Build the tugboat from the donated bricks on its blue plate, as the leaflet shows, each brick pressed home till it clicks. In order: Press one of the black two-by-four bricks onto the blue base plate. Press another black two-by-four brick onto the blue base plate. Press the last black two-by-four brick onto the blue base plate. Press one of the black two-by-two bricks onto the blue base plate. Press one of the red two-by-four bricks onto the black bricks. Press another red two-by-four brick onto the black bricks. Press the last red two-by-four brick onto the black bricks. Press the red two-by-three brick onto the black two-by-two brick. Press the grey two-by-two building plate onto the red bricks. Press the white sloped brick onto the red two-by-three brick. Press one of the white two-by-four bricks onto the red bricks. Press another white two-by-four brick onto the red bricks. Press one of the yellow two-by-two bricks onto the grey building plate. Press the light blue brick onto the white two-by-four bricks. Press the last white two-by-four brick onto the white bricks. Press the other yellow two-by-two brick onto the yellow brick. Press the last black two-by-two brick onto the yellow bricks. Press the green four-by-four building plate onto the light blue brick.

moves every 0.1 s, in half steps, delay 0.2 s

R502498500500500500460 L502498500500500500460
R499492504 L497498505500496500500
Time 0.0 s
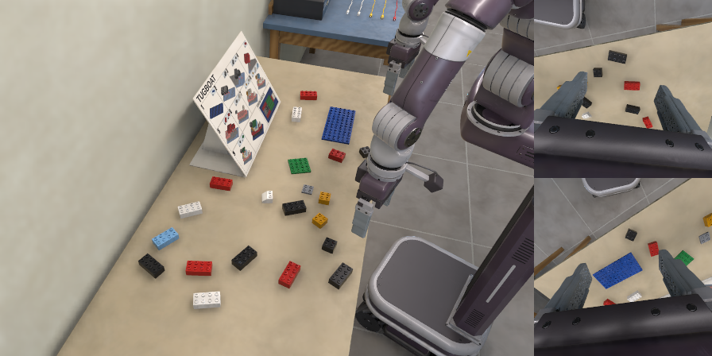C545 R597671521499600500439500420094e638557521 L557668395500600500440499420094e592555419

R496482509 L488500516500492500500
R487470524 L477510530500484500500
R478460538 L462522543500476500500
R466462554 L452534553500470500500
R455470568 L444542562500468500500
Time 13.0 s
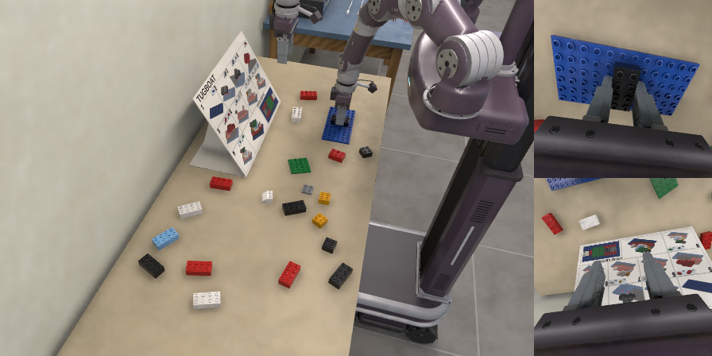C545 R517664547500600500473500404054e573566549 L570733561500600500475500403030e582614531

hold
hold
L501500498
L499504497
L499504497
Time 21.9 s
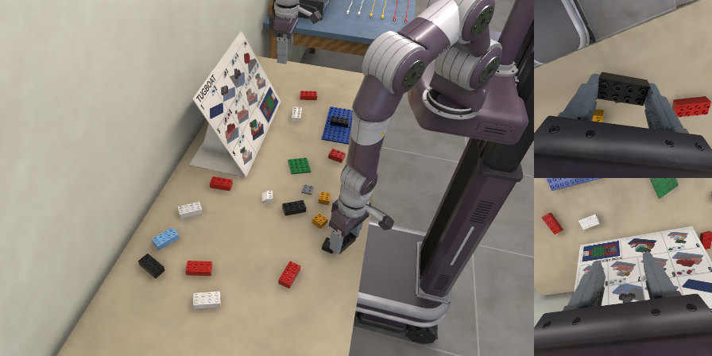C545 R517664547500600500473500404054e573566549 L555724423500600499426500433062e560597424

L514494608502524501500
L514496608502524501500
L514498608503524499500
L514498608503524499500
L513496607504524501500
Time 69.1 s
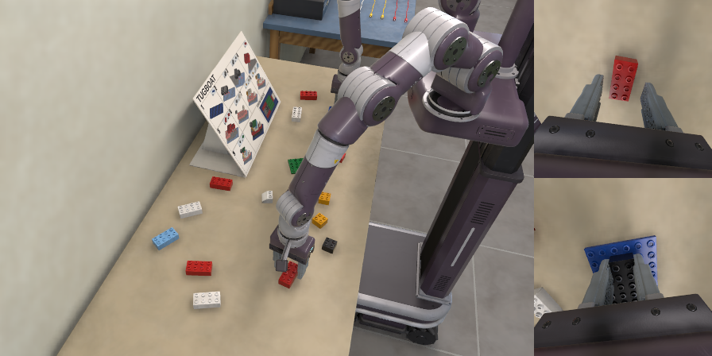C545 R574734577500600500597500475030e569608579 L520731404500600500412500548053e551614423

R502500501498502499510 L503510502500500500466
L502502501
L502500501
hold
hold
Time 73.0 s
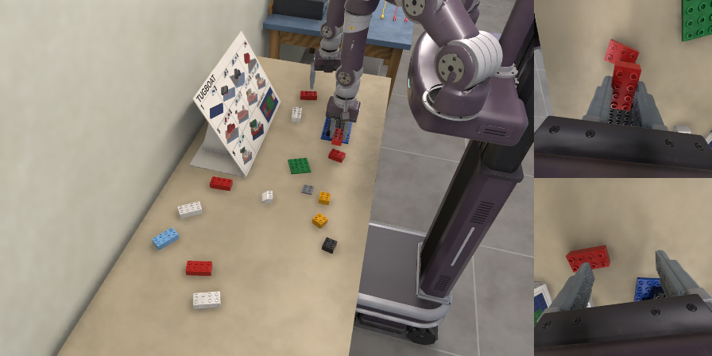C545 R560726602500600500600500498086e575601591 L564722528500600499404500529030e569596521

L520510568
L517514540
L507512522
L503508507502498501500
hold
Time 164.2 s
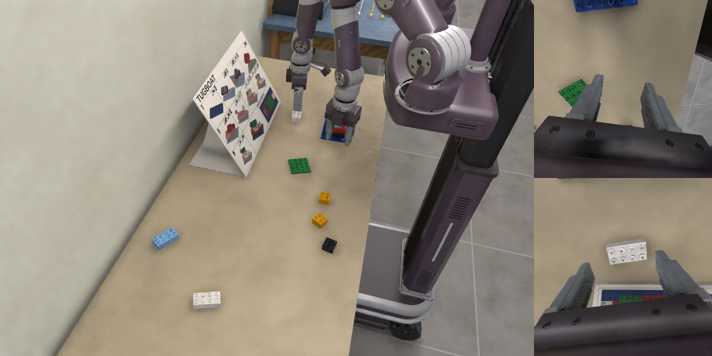C545 R532724573500600500489500401085e548599570 L560717511501600501586500448053e554591524

R501502498500500500500 L476506388499516502500
L473506389499516502500
L474508391497518501500
L474510391497518501500
L474510391499516502500
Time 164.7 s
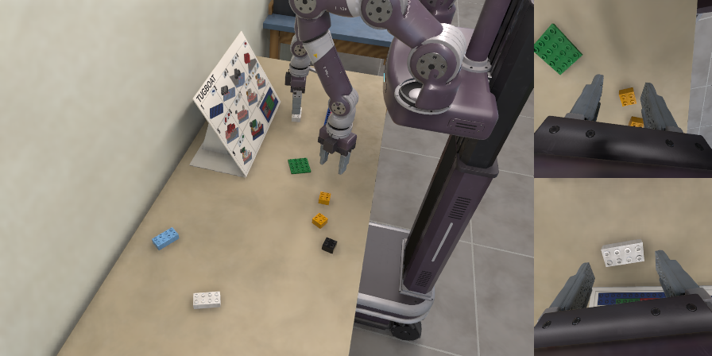C545 R532726573500600500488500401085e548601569 L553718482501600501576500435053e530597496

L474512394499516502500
L475516400497516501500
L480520415497512501500
L484520434497510501500
L489520459
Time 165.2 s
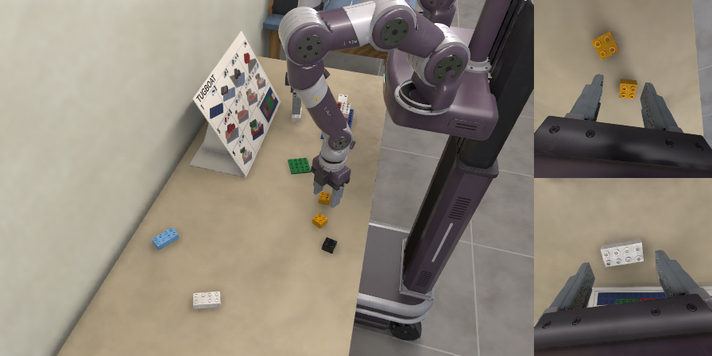C545 R532726572500600500488500401085e548601569 L546722454500600502565501424053e522599452

L494518479497504501500
hold
L499502497
hold
R503498499 L502498501
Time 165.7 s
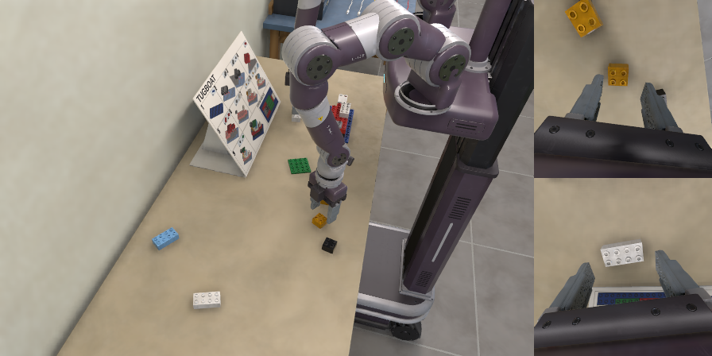C545 R532726572500600500488500401085e548601569 L544726446500600501561500421053e525602439

hold
hold
hold
R502500504 L502498504
hold
hold
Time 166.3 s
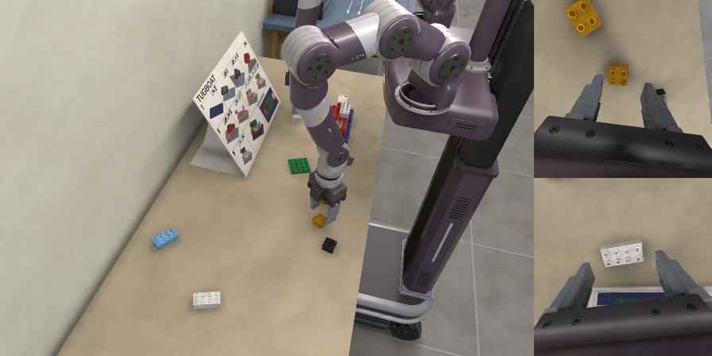C545 R532726572500600500488500401085e548601569 L544726446500600500561500421053e525602439

hold
R503516499
R500534500500502500500
R500540500
R502536501
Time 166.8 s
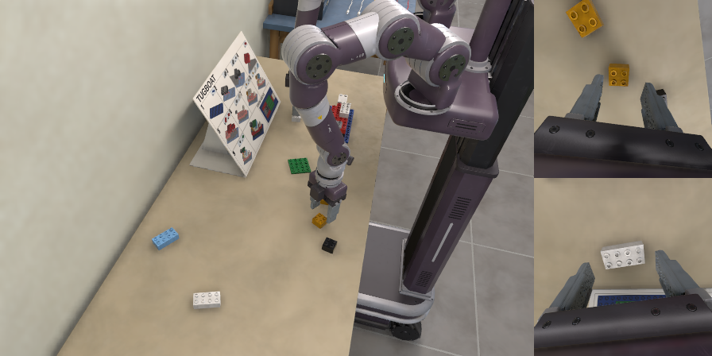C545 R532729573500600500488500401085e547602569 L544726446500600500561500421053e524602440

R502522501
R502510501499500502466
R503504499
hold
R502500501
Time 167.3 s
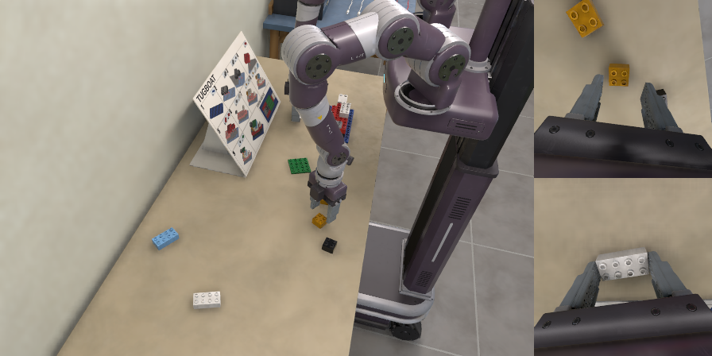C545 R532736573500600500487500401062e546610569 L544726446500600500561500421053e524602440

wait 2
R502486501
R502470501
R508450498
R517434497500502500500
R540430493500504500500
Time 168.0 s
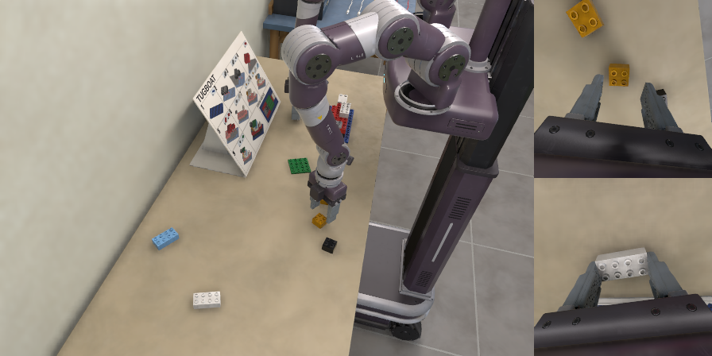C545 R532733573500600500487500401062e547607569 L544726446500600500561500421053e524602440

R563436489501506498500
R580448488499508497500
R589464485499510497500
R590478483498510499500
R585488484500508500500
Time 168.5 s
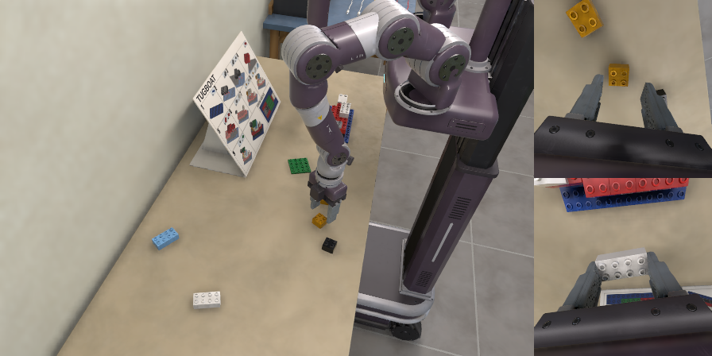C545 R546715570500600500482500402062e553588568 L544726446500600500561500421053e524602440

R570500489500506500500
R552510491500504500500
R531516497e492522504
R516516498499502497500e491520503
Re494512501
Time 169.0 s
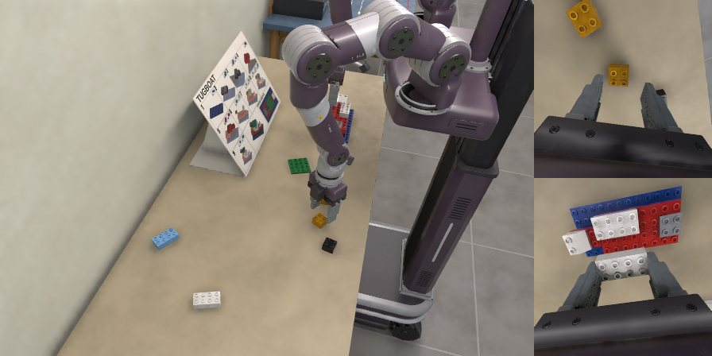C545 R564715566499600500476500403062e555589568 L544726446500600500561500421053e524602440

R503502499500500500500
hold
hold
hold
hold
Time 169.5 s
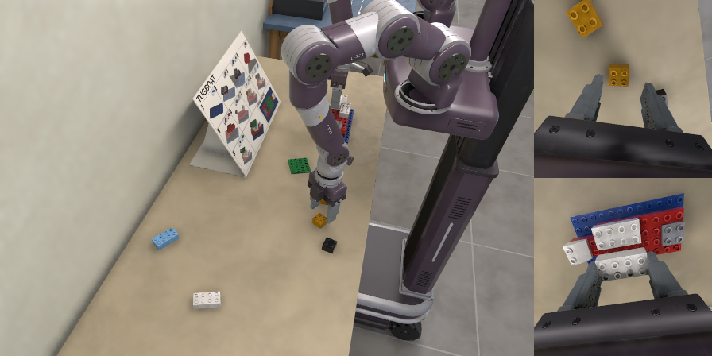C545 R565717566500600500475500403062e554591568 L544726446500600500561500421053e524602440

R501502503
R501506506
R502510504
R502512501
R503516499
R506518499
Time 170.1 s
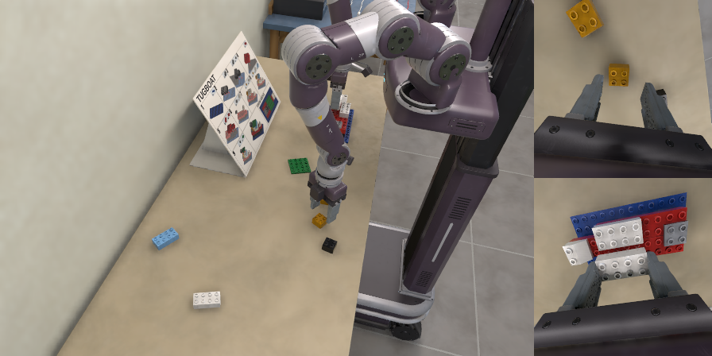C545 R565718567500600500476500403062e554592569 L544726446500600500561500421053e524602440

R504516501
R504514501
R504510501
R502506501
R502504501
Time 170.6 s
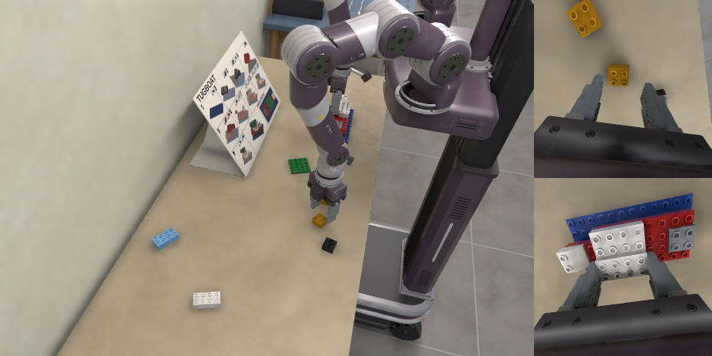C545 R566723567500600500476500403062e553597569 L544726446500600500561500421053e524602440

hold
hold
R502506501
R502512501
R502516501
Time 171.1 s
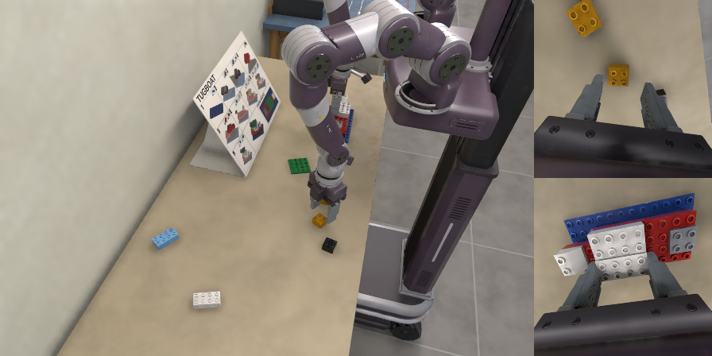C545 R566724567500600500475500403062e553598570 L544726446500600500561500421053e524602440

R502520501
hold
hold
R502510501 L498504503500492500500
R502506501 L496508507498484499500
R502502501 L496518507497480501500
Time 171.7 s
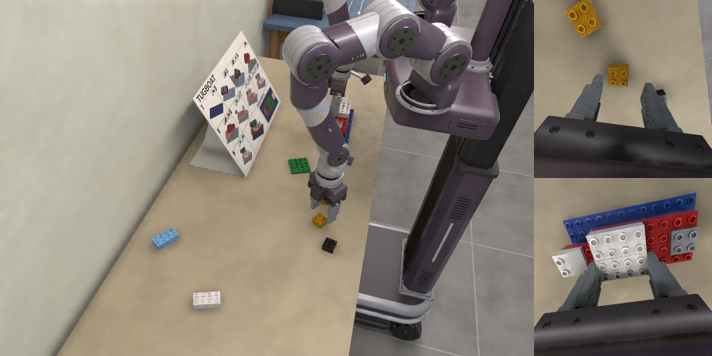C545 R566725567500600500476500403062e552599570 L544726446500600500561500421053e524603440

R502500501 L496526507499482502500
L499532504500490500500
L503532502500496500500
R503500499 L503522499
R503500499500502500510 L500510500502500501466
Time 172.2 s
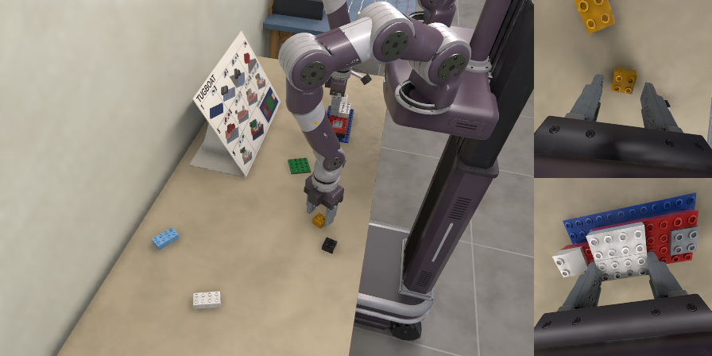C545 R565725567500600500476500403062e552599569 L542733448501600500572499430053e523609442

L502504501
hold
hold
R502498501
hold
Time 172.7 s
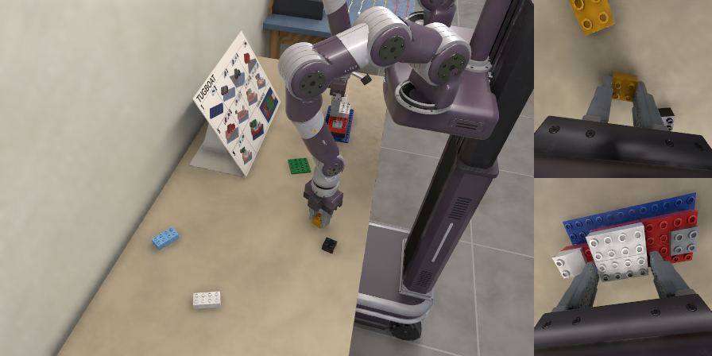C545 R566725567500600500475500403072e552599569 L542736448500600500572500431030e523612441

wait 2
R502484501 L502482501
R501468503 L503464502
R501450513 L508450517500498500500
R502440530 L512442537498494499500
R499440557 L518446567498490499500
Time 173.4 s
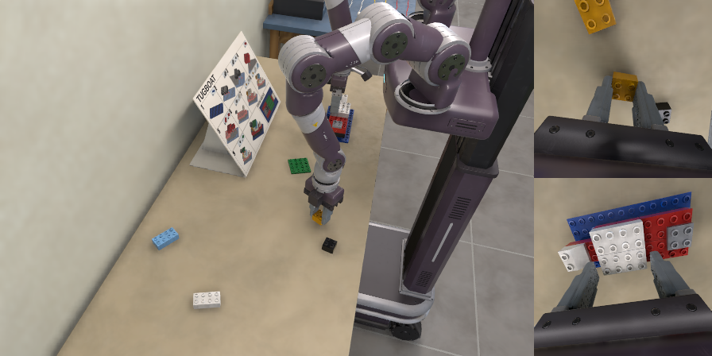C545 R566720567500600500475500403072e553596569 L542731448500600500572500431030e523608442

R496448579 L523456592500488500500
R493462594 L527466604502488501500
R494472599500502500500 L529472605502486501500
R494480599 L528478607503484499500
R494488599 L528482607503484499500
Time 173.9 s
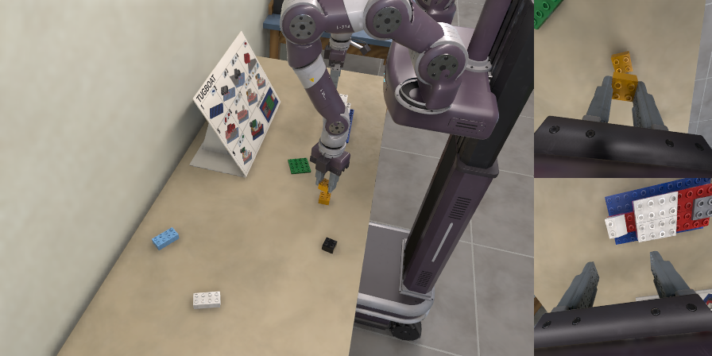C545 R564707586500600500475500403072e563580584 L547719470500600499579500439030e522597469

R492494595 L529484608501486498500
R491496590 L528486610503486499500
R494504578 L526490609503484499500
R499510557 L528492607503484499500
R499514531 L528494607501484498500
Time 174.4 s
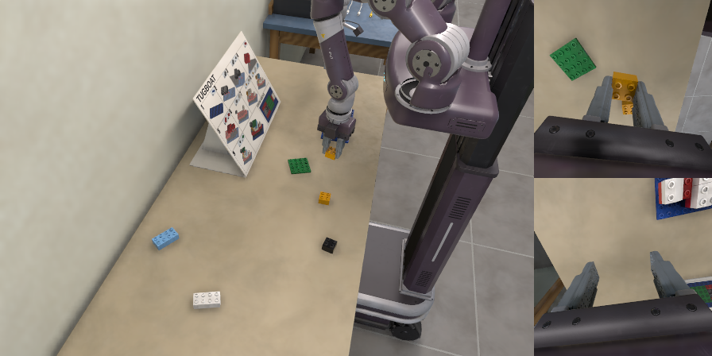C545 R562704612500600499474499403072e572579600 L555715499500600499587500451030e540591508

R499514512 L525494608501484498500
R501508503 L525496608503486499500
L526496609503486499500
L526498609503484499500
L524500602502486501500
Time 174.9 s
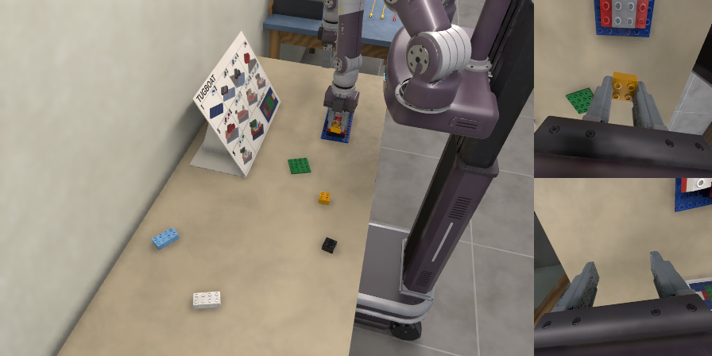C545 R562708618500600500474500403072e573583605 L562713532500600499594500465030e564586528

L520506585500488500500
L517510569500490500500
L513514542503494499500
L507514522
L503508507
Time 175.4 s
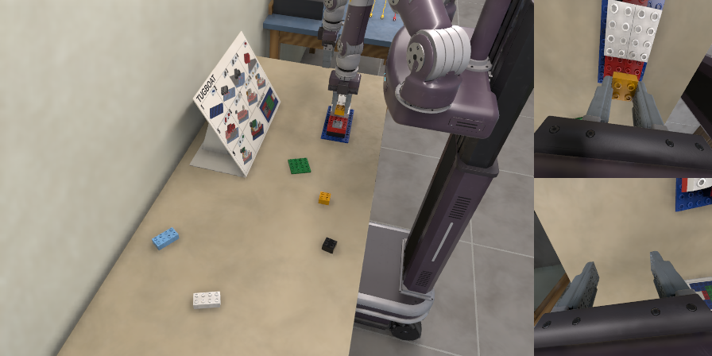C545 R562708618500600500474500403072e573583605 L567715552500600499597500474030e572590534

hold
hold
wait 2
L502498497
R501498496 L502500494
hold
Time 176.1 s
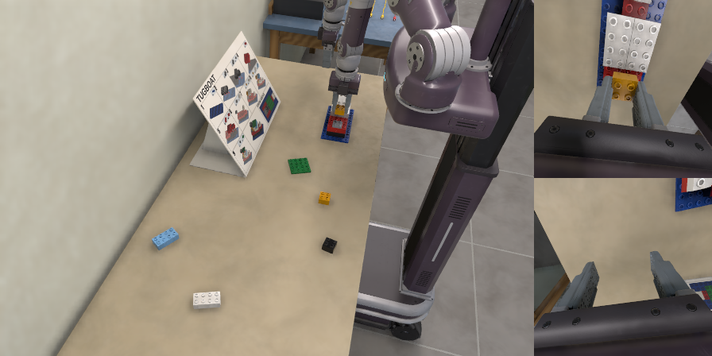C545 R562708618500600500474500403072e573583605 L567717554500600500597500475030e573592535

L501498498500498500500
L501498498
hold
L501500498
L500504500
L500508500
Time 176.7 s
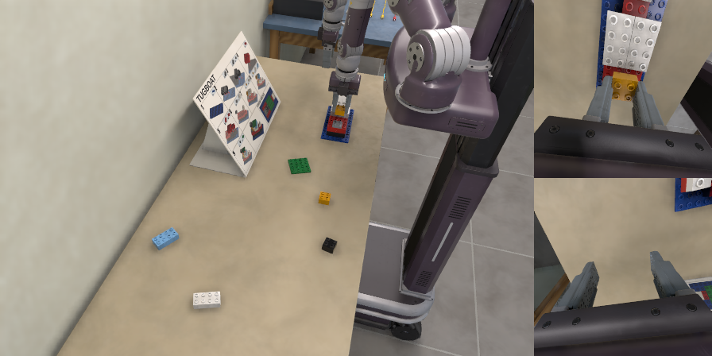C545 R562708618500600500474500403072e573583605 L567717553500600500597500476030e573592535

L501510498
L501512498
L503516499
L502518501
L501516503
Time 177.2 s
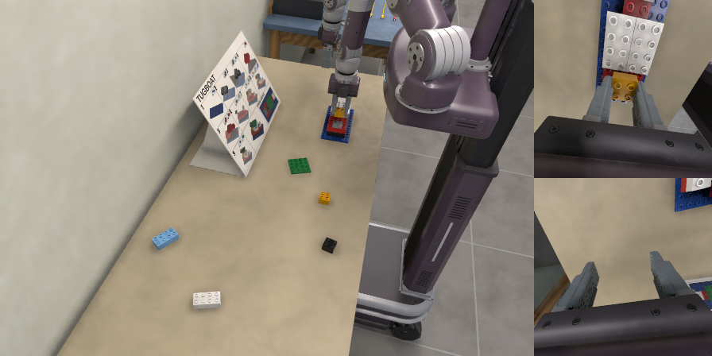C545 R562708618500600500474500403072e573583605 L567720554500600500597499476030e573596536

L502512501
L501508498
L501504498
hold
hold
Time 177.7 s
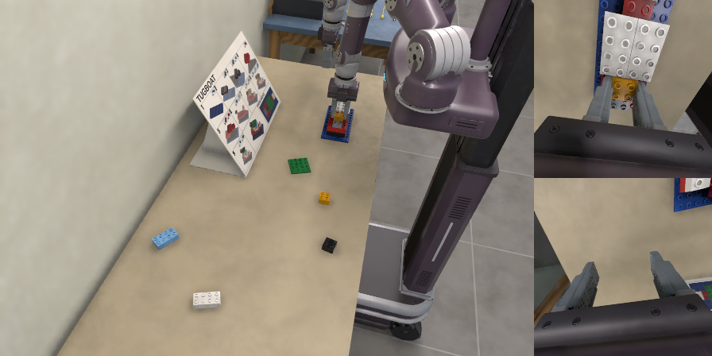C545 R562708618500600500474500403072e573583605 L567724554500600500597500475030e572599537

hold
L501506498
L501512498
L501514498
L501514498
hold
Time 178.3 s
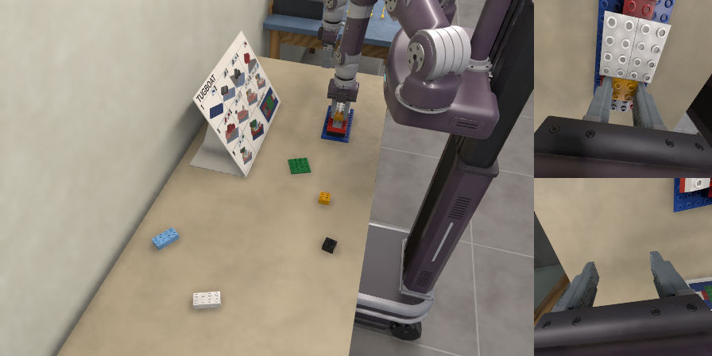C545 R562708617500600500474500403072e573583605 L567725554500600500597500476030e572600537

L501514498
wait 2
L501510498
L501506498
L501504498
L501500498500500500510
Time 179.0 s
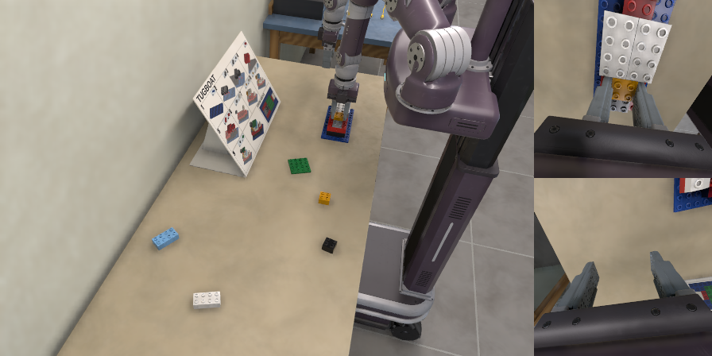C545 R562708617500600500474500403072e573583605 L567725554500600500597500476030e572600537

hold
hold
hold
hold
hold
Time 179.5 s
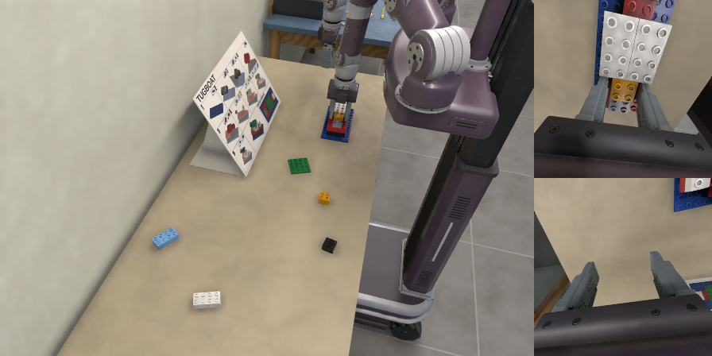C545 R562708618500600500474500403072e573583605 L567725554500600500597500476040e572600537

L501482498
L499466494
L487460480500504500500
L472466460500506500513
L455476437500508500500
L443488419500510500500
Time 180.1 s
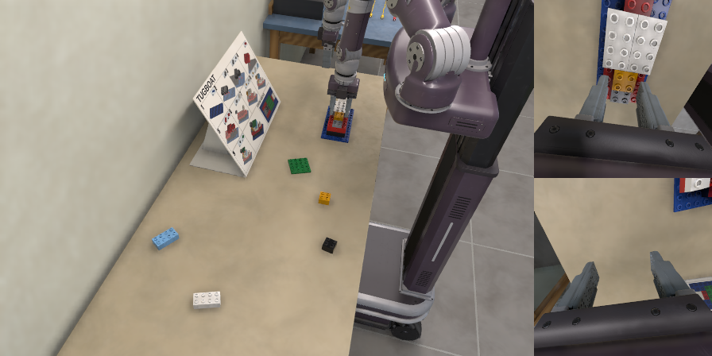C545 R562708618500600500474500403072e573583605 L566719553500600500597500474040e572594535

L436496412498512499500
L436500412498512499500
L437502410500514500500
L437502410500514500500
L434502411500512500500
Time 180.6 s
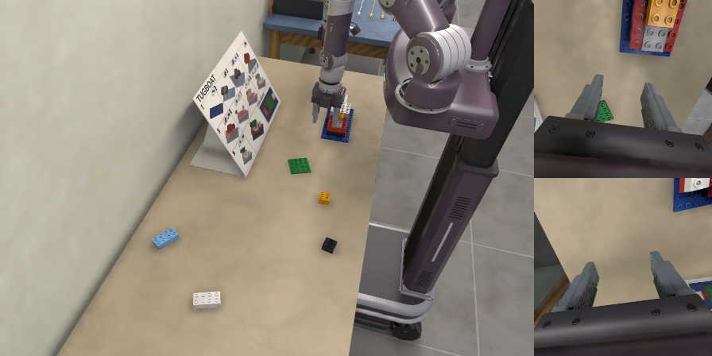C545 R562708618500600500474500403072e573583605 L550716533500600500594500465053e555590525

L433502413499512502500
L433502413499512502500
L433502413499512502500
L436502412500512500500
L436502412500512500500
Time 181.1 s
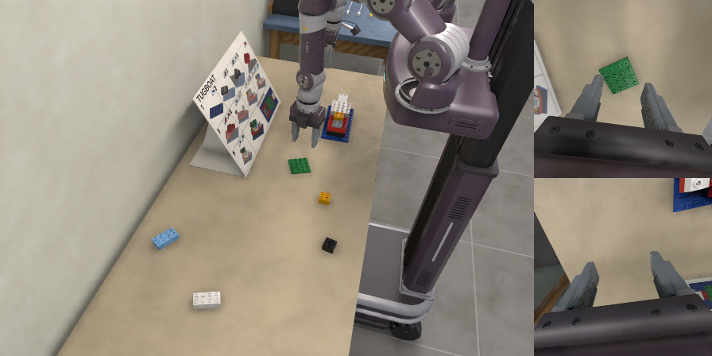C545 R562708618500600500474500403072e573583605 L530717506500600500588500453053e533590501

L434502411500514500500
L433502413500514500500
L430502413500512500500
L428502414500512500500
L429502412500512500500
